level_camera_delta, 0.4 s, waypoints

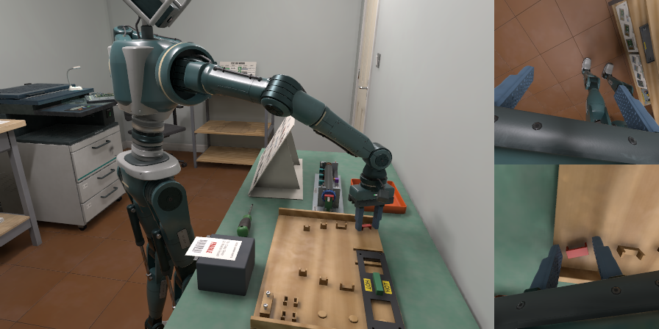R 338 507 851, 0 100 0, -98 0 -19, 42. L -265 261 1661, 0 100 0, 62 0 -78, 110. Base. Camera 532, 0 35 94, 100 1 0

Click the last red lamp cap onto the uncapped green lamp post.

R500500500500500500458 L500500500 B500500500
